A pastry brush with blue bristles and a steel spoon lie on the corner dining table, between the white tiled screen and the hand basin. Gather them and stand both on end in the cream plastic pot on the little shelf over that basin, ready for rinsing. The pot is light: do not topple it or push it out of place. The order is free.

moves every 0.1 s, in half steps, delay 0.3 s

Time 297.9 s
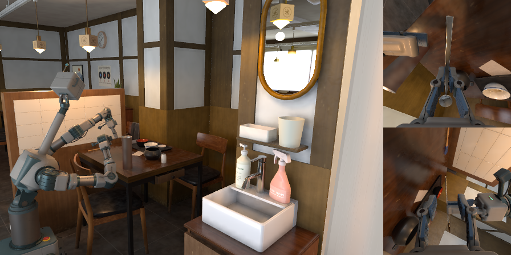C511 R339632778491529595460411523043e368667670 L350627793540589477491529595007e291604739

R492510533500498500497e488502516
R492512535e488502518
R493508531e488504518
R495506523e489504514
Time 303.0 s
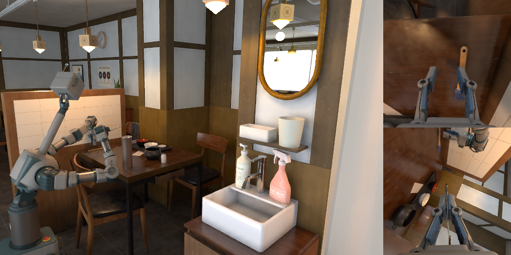C511 R341611760490528595460411522002e373655663 L281659857503600497437504577042e273619779

R499496496 L487518505
L494508501502498500500
hold
L499496496
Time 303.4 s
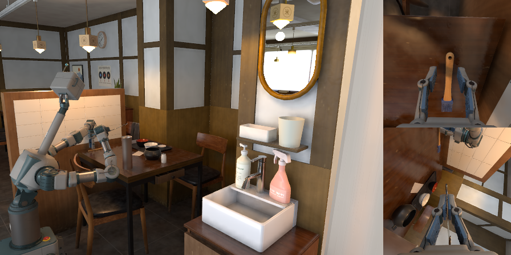C511 R341611760490528595460411522002e373655662 L276668863500600500433500574042e271625783

hold
L499496496500500500492
L499498496500502500500
L499502496
L499504496500502500500
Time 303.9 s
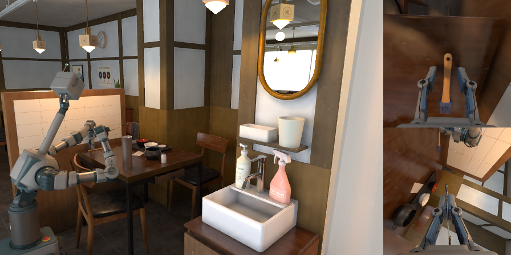C511 R341611760490528595460411522002e373655662 L275669863500600501433500574042e271626783

L499506496
L499508496
L499508496500500500500
L499506498
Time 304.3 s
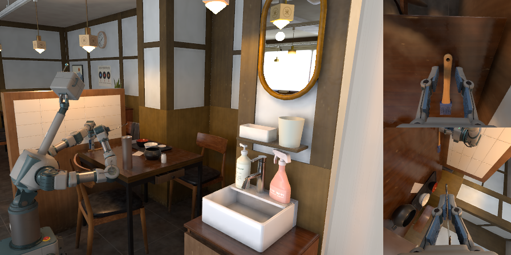C511 R341611760490528595460411522002e373655662 L275670863500600500434500575034e272626783

L499506498
L499506496
L501506496
L499508496
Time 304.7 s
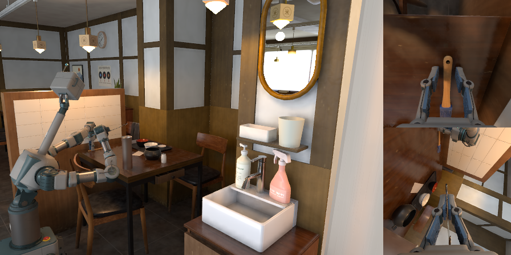C511 R341611760490528595460411522002e373655662 L275673863500600500434500575034e272627783

L499496496
hold
hold
hold
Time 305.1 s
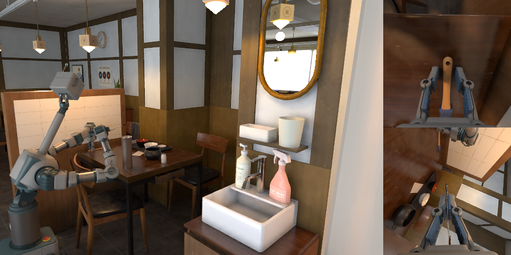C511 R341611759490528595460411522002e373655662 L275674863500600500434500575034e273628783

hold
hold
L499496496500500500466
hold
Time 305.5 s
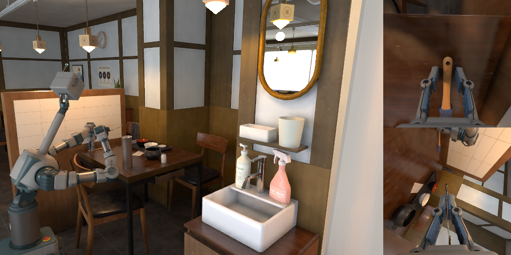C511 R341611760490528595460411522002e373655663 L275674863500600500434500575034e272628783

hold
hold
hold
hold
hold
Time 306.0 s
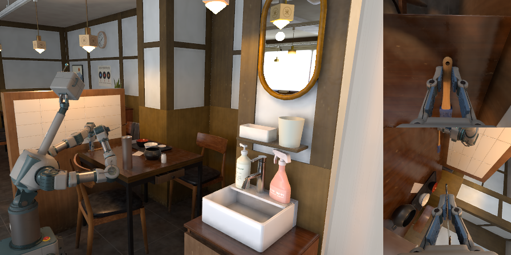C511 R341611760490528595460411522002e373655662 L275674863500600500434500575017e272628783

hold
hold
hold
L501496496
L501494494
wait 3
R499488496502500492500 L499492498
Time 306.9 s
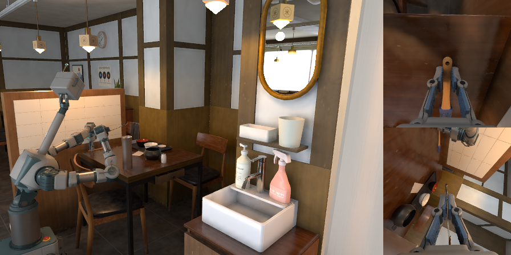C511 R341611760490528595460411522002e373655662 L276673863500600500434500575017e273628783

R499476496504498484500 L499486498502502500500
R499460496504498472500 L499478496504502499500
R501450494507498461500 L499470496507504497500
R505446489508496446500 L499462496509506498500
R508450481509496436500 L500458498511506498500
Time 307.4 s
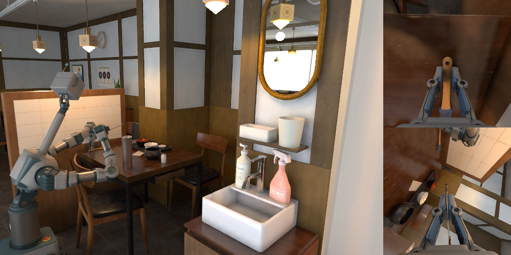C511 R341609760491528596455413521002e373653662 L275673863500600500434500575017e272627783

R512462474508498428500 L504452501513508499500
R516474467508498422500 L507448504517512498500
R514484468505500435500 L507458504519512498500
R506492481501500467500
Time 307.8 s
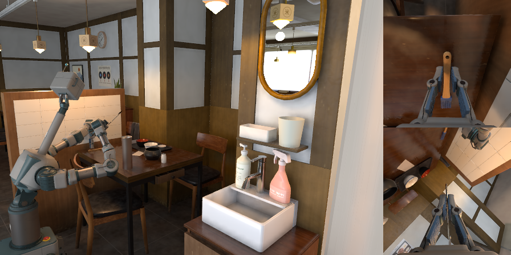C511 R342598758499525597425436516002e373642661 L276666863502600506437496578013e274624780

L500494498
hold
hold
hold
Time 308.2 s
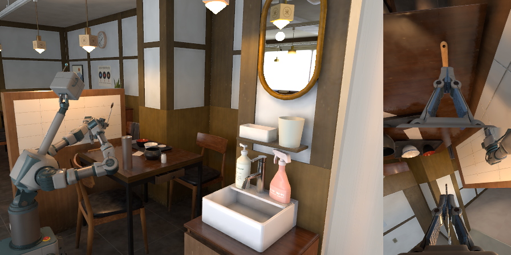C511 R345595752508520598404474513002e375638654 L277658864504598517443488581000e276620776

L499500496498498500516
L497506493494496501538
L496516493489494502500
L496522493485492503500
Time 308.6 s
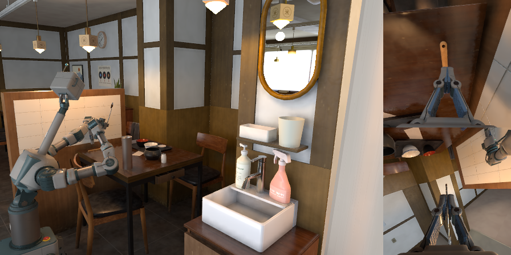C511 R344595753508521598404474513002e375638654 L277658865504599517442488581000e276620777

L496528493483492502500
L496532493485492503500
L497530493489494502500
L499522494494496501500
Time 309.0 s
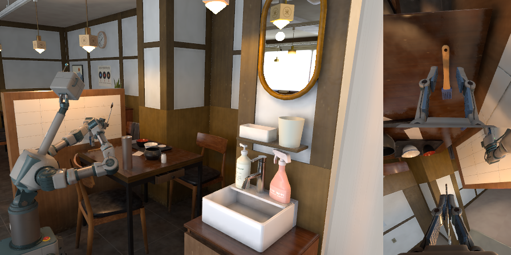C511 R344595753508521598404474513002e375638654 L277662864502600509439494579038e273622780

L497514493
L497508495
L499502496
hold
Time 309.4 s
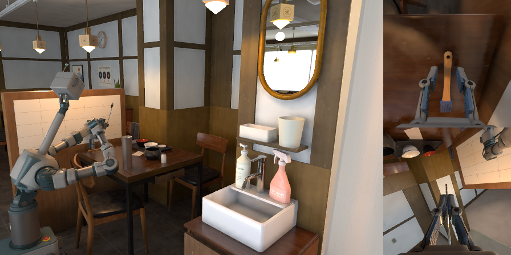C511 R344595753508521598404474513002e375638654 L276669863500600500435500576038e271627784

hold
L501496496500500500496
L502500500500502500500
L501502502500504500500
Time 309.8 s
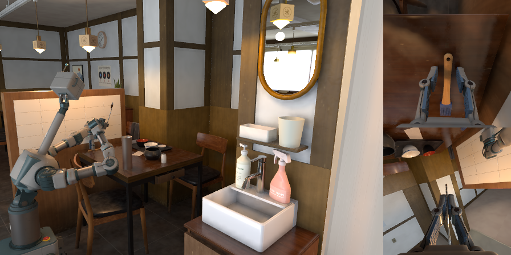C511 R344595753508521598404474513002e375638654 L276671863500600500435500576038e271627784

L501504502500506500500
L503502503
L503502503502504499500
L502504500502506499500
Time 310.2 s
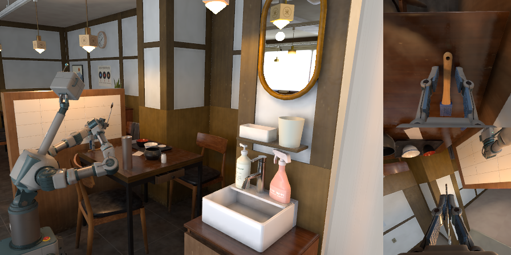C511 R344595753508521598404474513002e375638654 L276671864500600500436500577034e270628785

L502506499500504500500
L500508498
L499508496
L499496496
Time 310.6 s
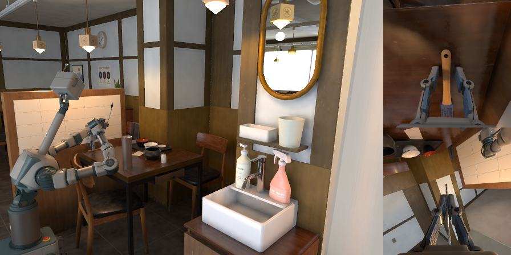C511 R344595753508521598404474513002e375638654 L277673865500600500440500580034e269629786

hold
hold
hold
hold
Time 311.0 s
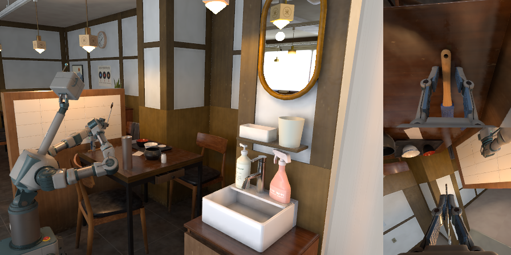C511 R344595753508521598404474513002e375638654 L278674866500600500440500580034e268630786

hold
L499496494500500500490
L499496494500500500490
L497496495500500500466
hold
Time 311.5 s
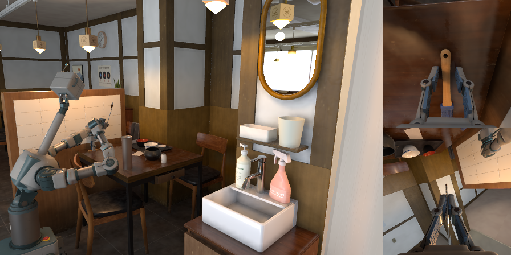C511 R344595753508521598404474513002e375638654 L278674866500600500440500580034e268630786

hold
hold
hold
hold
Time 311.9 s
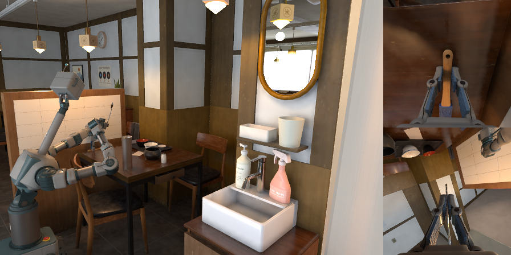C511 R344595753508521598404474513002e375638654 L277674866500600500440500580016e268630786

R501496494500500490500 L499490494502500500500
R505496489501500478500 L499482496504502499500
R506494483499500461500 L499470496506504499500
R509492478498500446500 L499460496509506498500
R510492474497502432500 L502448499513508497500
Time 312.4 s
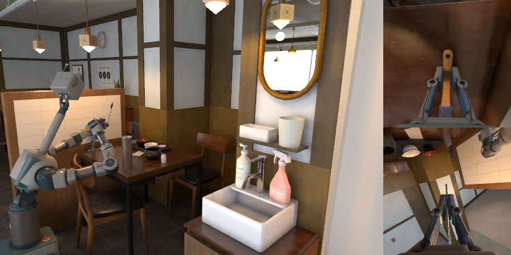C511 R345595753508521597404477513002e375638654 L277673866500600500440500580016e269629786

R513492472495502423500 L506440501519512498500
R513490470492502420500 L509438504525516500500
R515492471489504422500 L512440509531520499500
R515492473487506421500e501474459 L517440514537524498500
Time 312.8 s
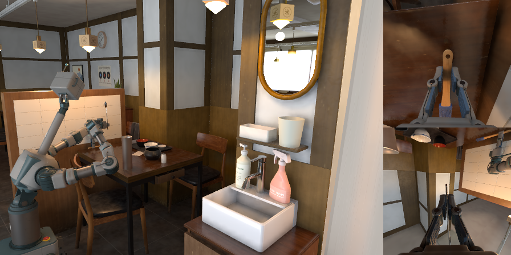C511 R347594749516517597402516513002e377635648 L278666866502600507443496582016e271625783

R513492472486506421500 L520440519541526499500
R513490470483508422500 L522440520543526502500
R515492471481508424500 L522440520544526504500
R515492473477510423500 L522440520546524506500
